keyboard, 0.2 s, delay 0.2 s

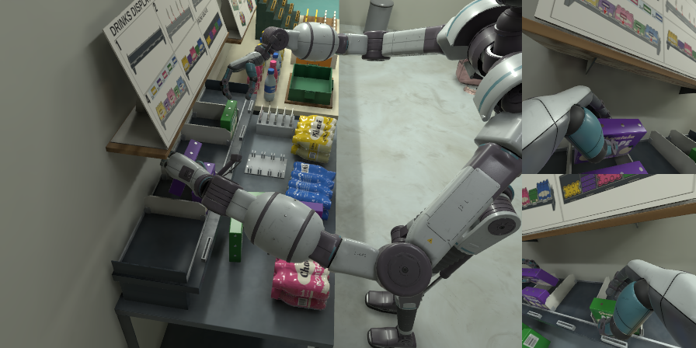R -43 790 1317, -5 74 -67, -99 3 10, 50, tips 21 23 153, 30 94 154, 6 93 154. L -179 791 918, -9 59 80, 93 33 -14, 32, tips 20 -31 153, 29 -83 154, 5 -83 154. Base. Camera 1089, 3 67 74, 100 -5 0

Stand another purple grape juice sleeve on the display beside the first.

R> x1 L> a7 f14 w1 k1 l4 x15
